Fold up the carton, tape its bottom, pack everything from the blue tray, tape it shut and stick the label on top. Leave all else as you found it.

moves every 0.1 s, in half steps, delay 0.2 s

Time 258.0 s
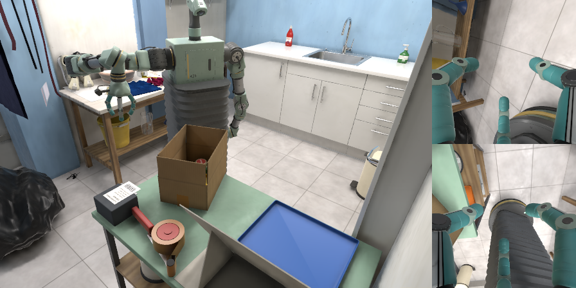C530 R396627526494600498473500596068t500458647i537522647m463521647e344585563 L502774741457561566589542519080t500548647i541476646m458476646e541672682

B495495503
B498496503
B500493505
B500486509
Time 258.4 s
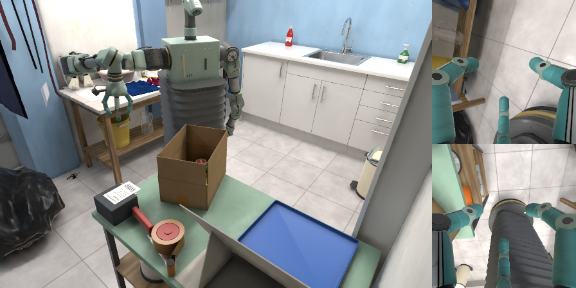C530 R394627527494600498471500596068t500458647i537522647m463521647e340585563 L496774744456561566588542520080t500548647i541476646m458476646e534672686

B499479514
B499472519
B499465523
B498459527
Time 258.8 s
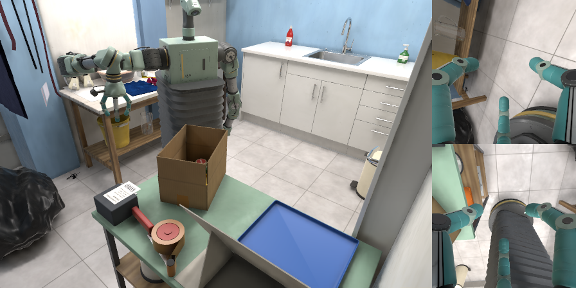C530 R393626522493600498468500595068t500458647i537522647m463521647e337585558 L487775742453561564587543523080t500548647i541476646m458476646e528672685

B498454531
B498449534
B499444537
B499440540
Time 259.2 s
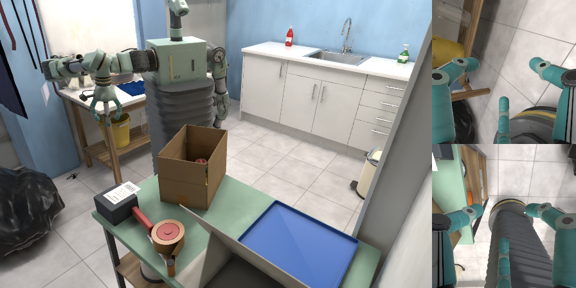C530 R386626510494600497461500592068t500458647i537522647m463521647e329585542 L463775737449561560585543530080t500548647i541476646m458476646e510672684

B499436543
B498433544
B498431546
B499429547
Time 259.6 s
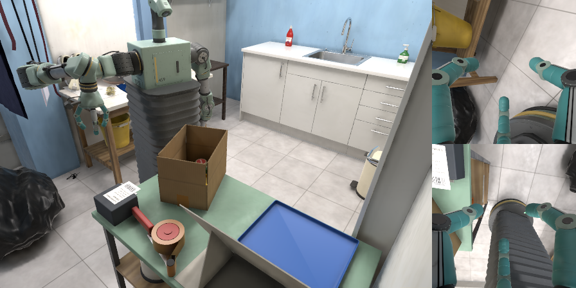C530 R379626491494600496450500587068t500458647i537522647m463521647e319585518 L430775725442561554581542540080t500548647i541476646m458476646e484672678

B499428548
B499427548
B499428549
B499429548
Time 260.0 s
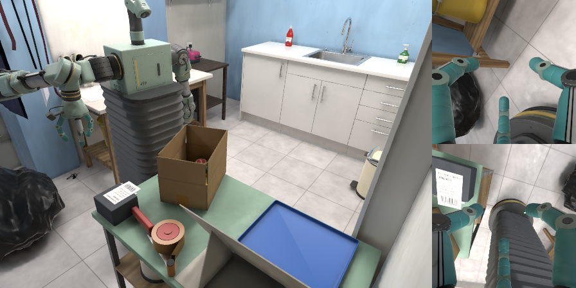C530 R374627469495600496439500579068t500458647i537522647m463521647e311585488 L393775708435561546576542550080t500548647i541476646m458476646e453672668

B499430547
B499432545
B499435543
B498439541
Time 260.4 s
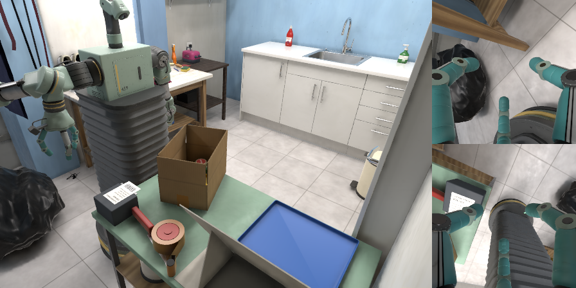C530 R372627446495600495429500570068t500458647i537522647m463521647e307585456 L359775685430561537568542560080t500548647i541476646m458476646e423672654

B498442539
B498447536
B499452532
B499458528
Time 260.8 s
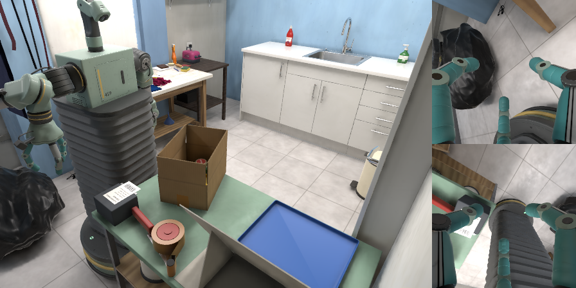C530 R373627426496600495421500562068t500458647i537522647m463521647e308585428 L332774662426561529561542567080t500548647i541476646m458476646e399672639

B499463524
B499470520
B499476516
B499483511
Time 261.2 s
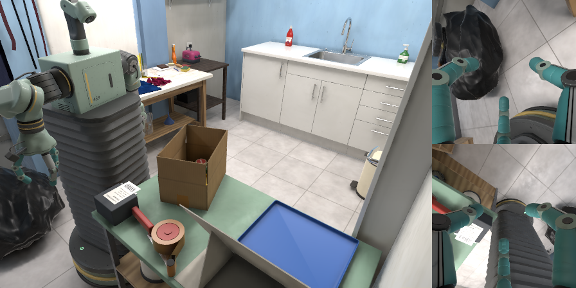C530 R374627413496600494417500556068t500458647i537522647m463521647e310584408 L316774645424561523555542572080t500548647i541476646m458476646e383672626

B499490507
hold
hold
hold
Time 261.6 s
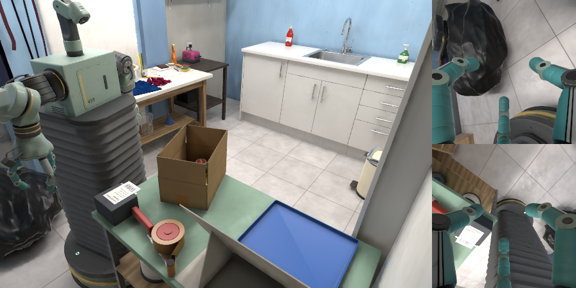C530 R375627408496600494415500553068t500458647i537522647m463521647e311584400 L310774638423561521553542573080t500548647i541476646m458476646e377672620

hold
hold
hold
hold
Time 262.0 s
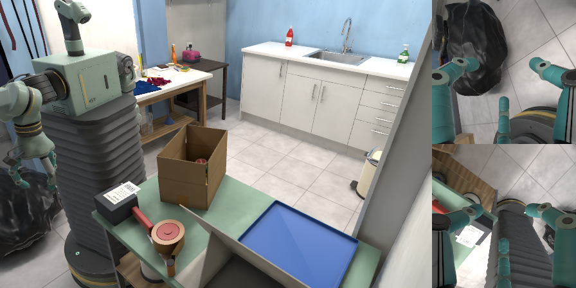C530 R376627408496600494415500553068t500458647i537522647m463521647e311585400 L310775639423561520553542573080t500548647i541476646m458476646e377672620

hold
R514484503494488501500t500502500i499499500m501499500 L548484506511498510500t500501500i502499500m498499500
R528472504488476503500t500510500i492495500m509495500 L595470511518494519500t500510500i509495500m491495500
R541462503483466503500t500512500i490494500m510494500 L638458513528492528500t500518500i516491500m484491500
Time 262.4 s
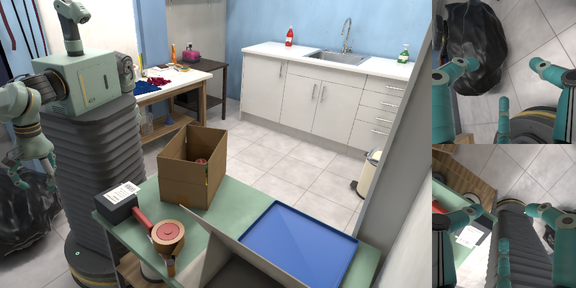C530 R375627408496600494415500553068t500458647i537522647m463521647e311585400 L310774639423561521553542573080t500548647i541476646m458476646e377672620

R549460504483464503500t500512500i490494500m511494500 L643450510527490530500t500518500i516491500m484491500
R546460503483464503500t500512500i490494500m511494500 L643446494526486529500i511494500
R543460502483464503500t500512500i490494500m511494500 L642444481523484526500
R541460503482464501500t500505500i490494500m509495500 L638442467519482524500
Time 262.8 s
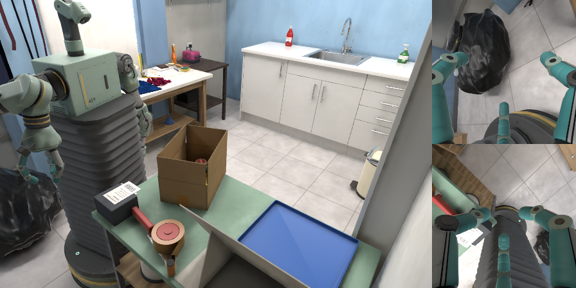C530 R382621408497599485407502537044t500471647i527516647m474515647e318581398 L331768641415546525544538581115t500566647i556467647m443467647e391672621

R543460505482464501500t500505500i495497500m505497500 L637442460515482521500
R543460505482466501500t500501500m501499500 L635440453511482519500
R544460507483466503500t500505499i496498498m505497498 L632440445508480518500
R544462507483468503500t500501500i498499500m501499500 L629438439506480515500
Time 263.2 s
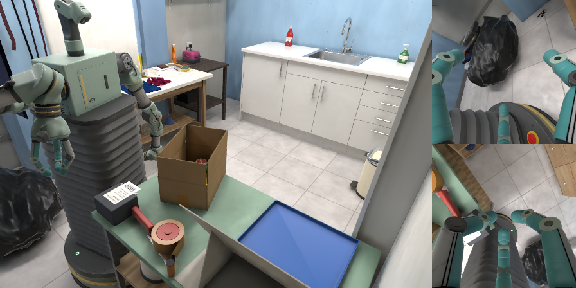C530 R390615408500597475401504517023t500480647i518510647m483510647e326576397 L354758636408533520531534589121t500569647i559466647m441466647e407670619

R545462508486470504500t500504499i494497498m506497498e544458504 L627438436505480513500
R543464509486472504500t500499501i500500501m499501501e541454506 L624436435503482512500
R543462509487474501500t500499500 L622436432502482511500
R544464511487474501500 L619436430498482508500
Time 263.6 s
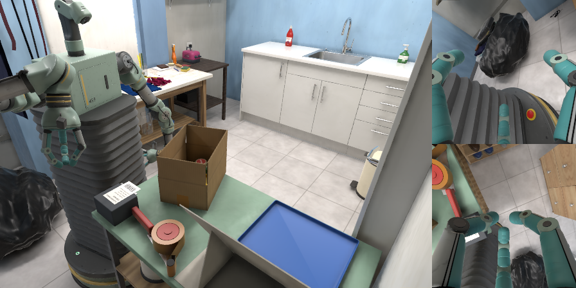C530 R397609409503594466400503498016t500484646i514508646m486508646e334570397 L375748626404525511519532593121t500569647i559466647m441466647e421665617

R545464513488474500500 L619434430497482507500
R546466515489474502500 L616432429494484506500
R544466516491476501500 L615430427493486504500
R544468516491476501500 L612426426492488502500
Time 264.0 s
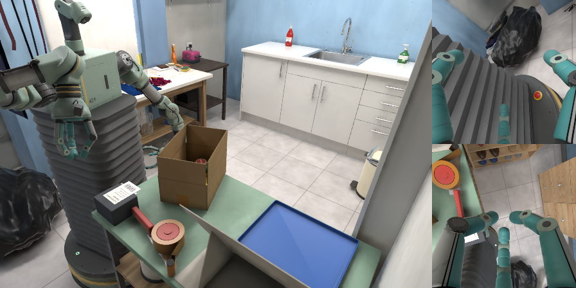C530 R405603410508592460402501483019t500482646i515509647m485509647e340563399 L396738614402520501508533594121t500569647i559466647m441466647e432659614

R545470517491476501500 L610424427491488501500
R546472519493476500500 L608422427490490499500
R545472520493478500500 L606420428487492498500
R546474522495478499500 L605416426486494497500
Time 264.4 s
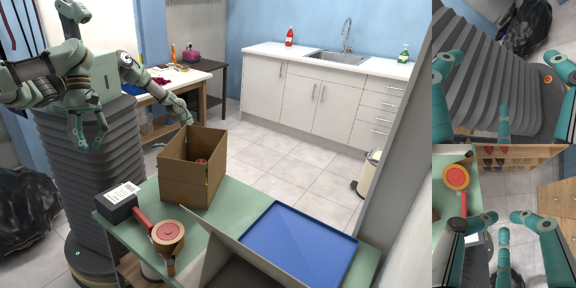C530 R413598413513589457405499469019t500482646i515509647m484509647e347559400 L415726602402519493501538593121t500569647i559466647m441466647e443652611

R543474521495480499500 L596416431486496497500
R530482515497486499500 L566438451489498497500
L533464473
hold
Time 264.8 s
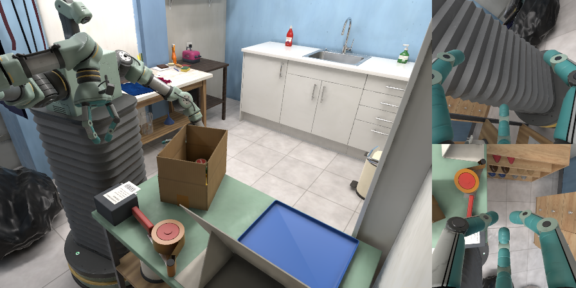C530 R421594416518588456409498458019t500482646i515509647m484509647e353555402 L433713590403521489499544590121t500569647i559466647m441466647e453642608

hold
hold
R498496501
hold
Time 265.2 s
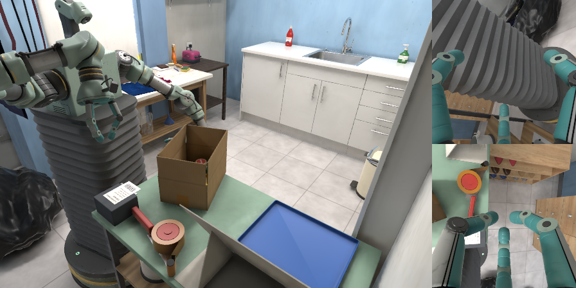C530 R422594416519588456410498456019t500482646i515509647m484509647e354554403 L436711587403521488499546589121t500569647i559466647m441466647e455640607

L497496502
hold
L495494503
hold
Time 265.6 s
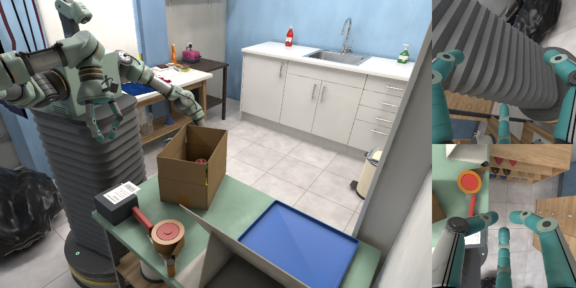C530 R423594416519588456410498456019t500482646i515509647m484509647e354554403 L435711588403520488499546589121t500569647i559466647m441466647e455640607

hold
hold
R514492508499494498500 L531468477495500496500
R531488517501486497500 L561438454489502493500
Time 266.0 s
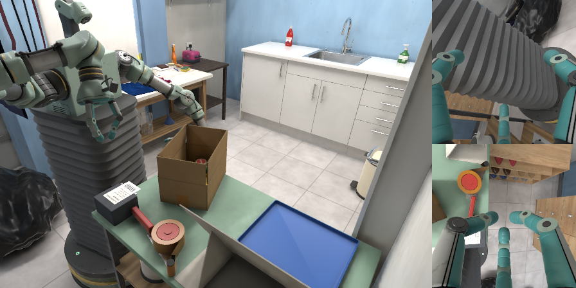C530 R423594416519588456410498456019t500482646i515509647m484509647e354554403 L435710588403521488499546589121t500569647i559466647m441466647e455639608

R542484524501482497500 L588408433484506489500
R548486525502482496500 L591398430482510485500
R547486528502482496500 L588392429480512482500
R547486528504482495500 L584390429479514480500
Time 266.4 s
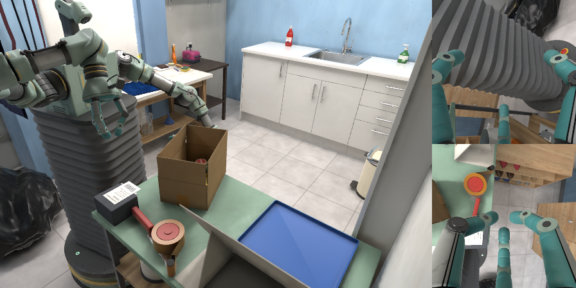C530 R428592419523588458413499450019t500482646i515509647m484509647e357554404 L445701581404524488502551586121t500569647i559466647m441466647e460634606

R545486529507482496500 L580386431478518476500
R545488529509484495500 L577384431478524471500
R547492528510484494500 L576380432477528465500
R545494529510486494500 L573378431477534460500
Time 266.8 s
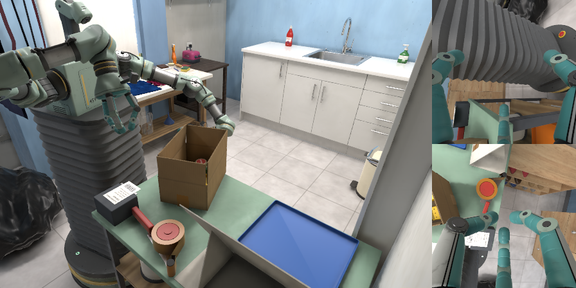C530 R436590424529588463419502442019t500482646i515509647m484509647e363553405 L460683569407535493517560578121t500569647i559466647m441466647e467620602

R547494528512486493500 L571376432476536456500
R546494531514486492500 L570376433476540452500
R545496529516488493500 L567376432476544447500
R545498529518488492500 L566376431477546442500
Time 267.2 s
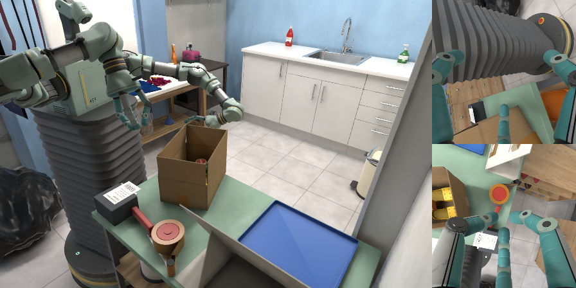C530 R444590429534589471424508435019t500482646i515509647m484509647e368555406 L474664558417555504545562564121t500569647i559466647m441466647e473602596

R545500529521490492500 L563376430478546439500
R547502528523490491500 L560378429478546436500
R546504526526492489500 L557376427478546436500
R547506524531494489500 L553376424478544436500
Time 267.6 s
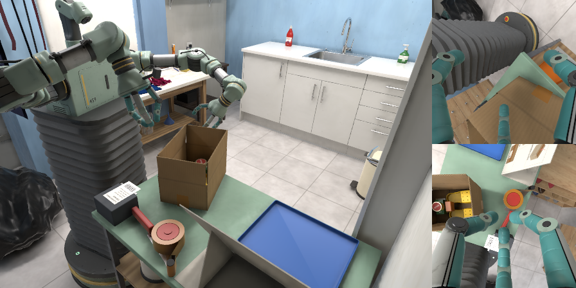C530 R453590434539590483429518432019t500482646i515509647m484509647e373558407 L486645547442581514578548540121t500569647i559466647m441466647e474582591

R547506521535496488500 L549376422478544436500
R548508518535498488500 L542376422478542436500
R549508515537500487500 L532374421479542438500
R548510514537500487500 L523372421479540441500
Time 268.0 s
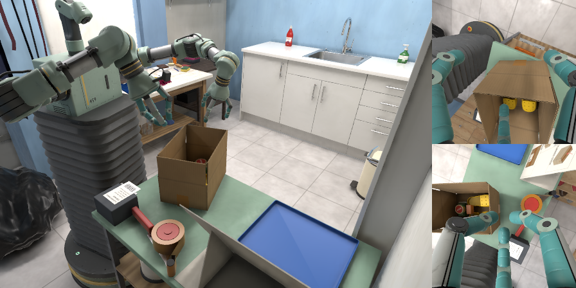C530 R461591438545589501433534434019t500482646i515509647m484509647e377564407 L496625534479597513597519513121t500569647i559466647m441466647e472565587

R547510512541502487500 L515372419480540442500
R546512510542502489500 L510372419479538445500
R546512507544504488500 L508372419481538444500
R544512507542504489500 L506378424481536448500
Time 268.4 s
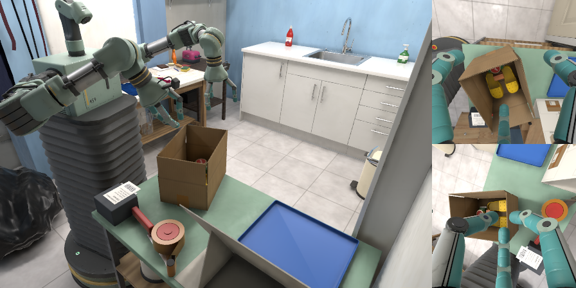C530 R469593441551584520435552444020t500482646i515509647m484509647e380572406 L502605520516599503598485489121t500569647i559466647m441466647e468552585

R531508505530504492500 L504412449486526462500
L503452473
hold
L499496503
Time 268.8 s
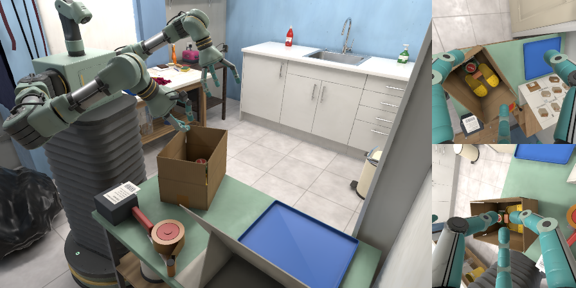C530 R476595442555575536437566458020t500482646i515509647m484509647e382581406 L504587508541591488587458475121t500569647i559466647m441466647e463543583

hold
R498498504
hold
hold
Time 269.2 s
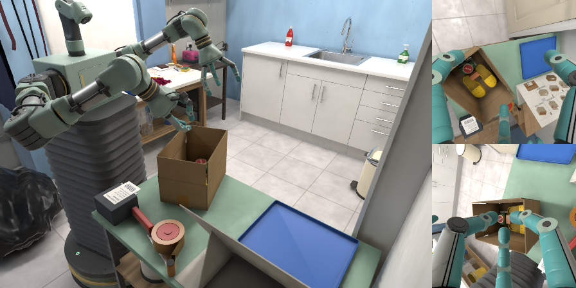C530 R477595442556575537438567459020t500482646i515509647m484509647e382582406 L504586507542590487586456474121t500569647i559466647m441466647e463542583

L499498505
hold
hold
hold
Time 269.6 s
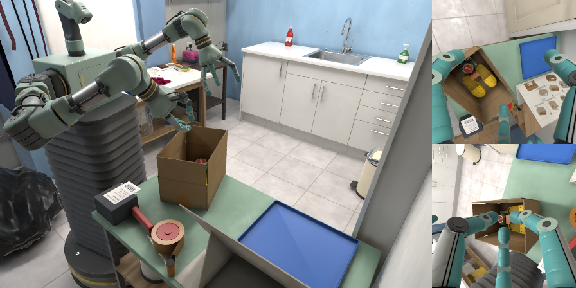C530 R477595442556575536438567459020t500482646i515509647m484509647e382582406 L504586508542590487586456474121t500569647i559466647m441466647e463542583

hold
R498500501 L497500502
R499508503e507518503 L497510502e501516495
R499522503e507532503 L498524501e501530495
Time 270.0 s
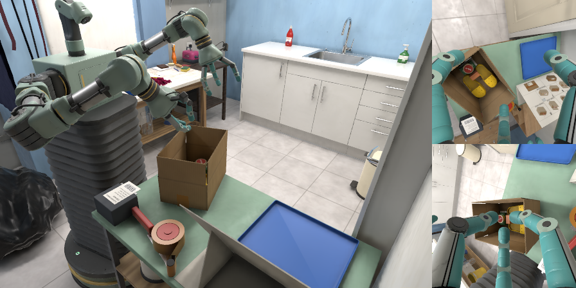C530 R477595442556575536438567459020t500482646i515509647m484509647e382582406 L504586508542590487586456474121t500569647i559466647m441466647e463542583

R498540504e507548503 L499540503e501546495
R498552504e504556502 L499554503e502556496
R499562503e503562501 L499562503e505562497
R498554501e503558501 L498556504e504560495
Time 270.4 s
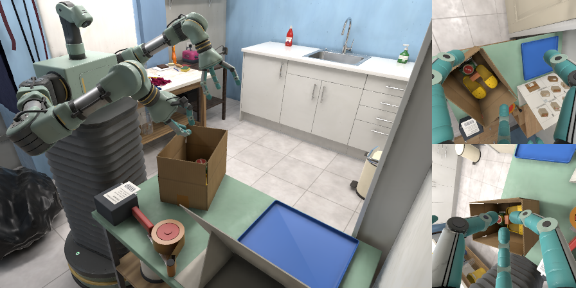C530 R477600442556575536438567459020t500482646i515509647m484509647e383586406 L504591508542590487586456474121t500569647i559466647m441466647e463546583

R498550501e504554502 L498550504e502558496
R497550502e504554502 L497550502e501558495
R498552504e504556502 L497552502e501558495
R498550504e504554502 L498550501e501556495
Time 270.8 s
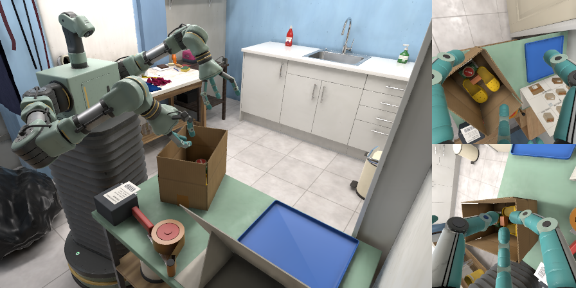C530 R477609442556575536438567459020t500482646i515509647m484509647e382596406 L504601508542590488586456474121t500569647i559466647m441466647e463555584

R499548503e505552501 L499548503e501554495
R499546503e504552502 L499548503e501554495
R499548503e505554501 L498548504e501556495
R498548504e504554502 L497550502e501558495
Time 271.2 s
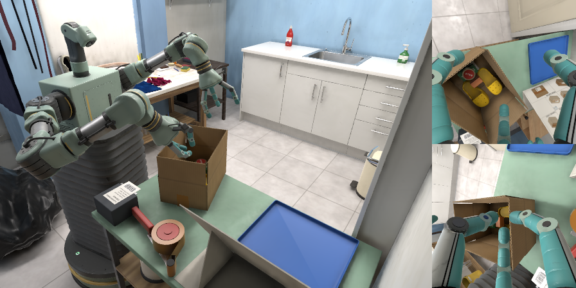C530 R477618442556575536438567459020t500482646i515509647m484509647e382604406 L504609508542590487586456474121t500569647i559466647m441466647e463564584

R498550504e504556502 L497550502e501558495
R497550502e504556502 L498550501e501558495
R498550501e504556502 L499548503e501556495
R498542501e507550503 L499542503e499552494
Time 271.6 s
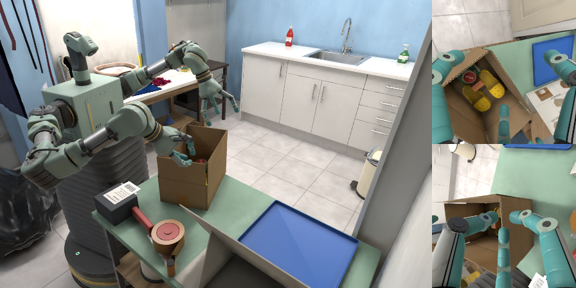C530 R477627442556575536438567459020t500482646i515509647m484509647e382613406 L504618508542590487586456474121t500569647i559466647m441466647e463573584

R499528503e507538503 L499528503e499542494
Le499526494
L497502502
hold
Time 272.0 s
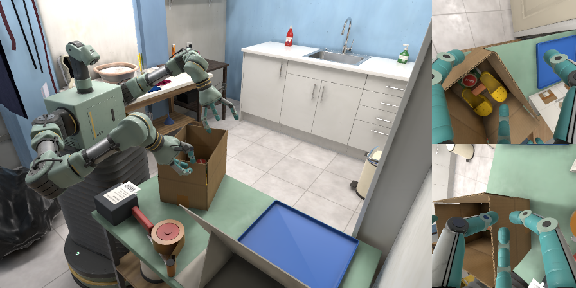C530 R477634442556575536437567459020t500482646i515509647m484509647e382622406 L504625508542590488586456474121t500569647i559466647m441466647e463581583

hold
L499500503
hold
hold
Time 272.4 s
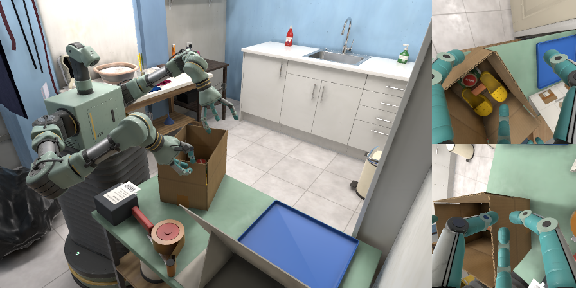C530 R477634442556575536438567459020t500482646i515509647m484509647e383622406 L504625508542590487586456474121t500569647i559466647m441466647e463582583

R491488520495500508500 L506504499
R483474545488500519500 L516508495
R474470578479500531500 L521518492
R472482602472500540500 L520528495
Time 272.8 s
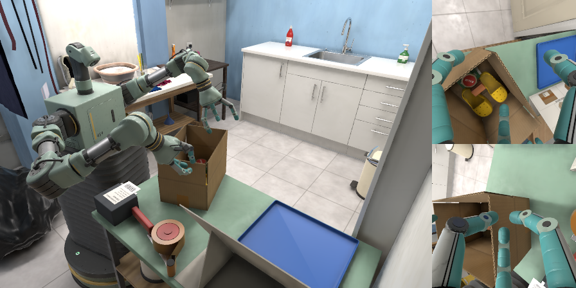C530 R476634443554576536436565459020t500482646i515509647m484509647e383622406 L505626507542590488586456474121t500569647i559466647m441466647e463582583

R469494616469500546500 L515536498
R468502622467500550500 L512540500
R466514615469500549500 L511538498
R466528607472500542500 L512538497
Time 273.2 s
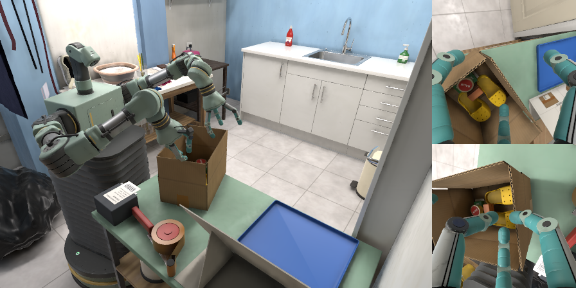C530 R471632459536591523424543450020t500482646i515509647m484509647e392609414 L508630506542590488586457474121t500569647i559466647m441466647e464585581

R458540583479500531500 L520528495
R451546555 L527518491
R446532530 L531508489
R448512515 L530500487
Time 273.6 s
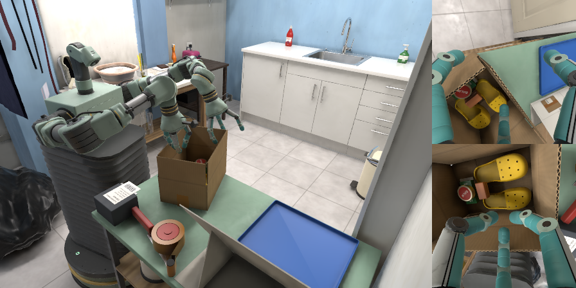C530 R465637475514599508417516446020t500482646i515509647m484509647e403598428 L511637506542590487586457474121t500569647i559466647m441466647e466589581

R455496510 L526498489
R461490512 L525498492499500498500
R465490512 L525498495
R468492512m497504501 L525498495
